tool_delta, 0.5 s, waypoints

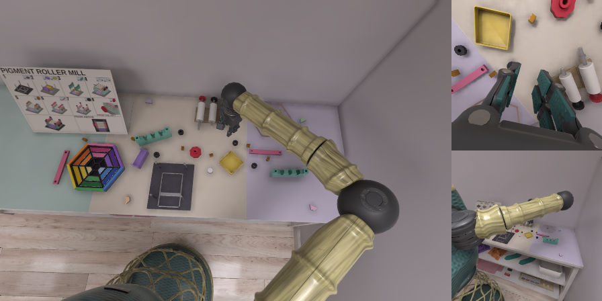R 59 870 432, -1 100 0, -63 0 78, 32. Base. Camera 1000, 5 93 35, 100 -5 0

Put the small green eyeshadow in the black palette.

R314424509500499512500 B500500500
